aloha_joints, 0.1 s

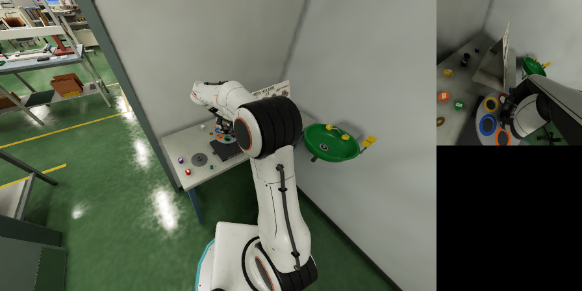R joints -29 28 86 -64 90 85, 645 174 150, 0 1 -100, 35 -94 -1, 13, tips 21 44 177, 34 79 178, 9 77 178, -14 60 80, -31 59 72. Torso joints 518. Base. Head 6 48. Camera 20 165 722, 66 6 -75, 10 -100 0
[-0.507, 0.485, 1.500, -1.116, 1.574, 1.476, 0.10, 0.021, 0.044, 0.177, 0.034, 0.079, 0.178, 0.009, 0.077, 0.178, -0.014, 0.060, 0.080, -0.031, 0.059, 0.072, 0.518, 0.000, 0.000, 0.000, 0.099, 0.846]

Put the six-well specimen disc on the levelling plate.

[-0.496, 0.512, 1.467, -1.129, 1.644, 1.506, 0.00, 0.024, 0.071, 0.168, 0.031, 0.064, 0.172, 0.008, 0.065, 0.172, -0.015, 0.060, 0.080, -0.030, 0.059, 0.072, 0.518, 0.000, 0.000, 0.000, 0.099, 0.846]
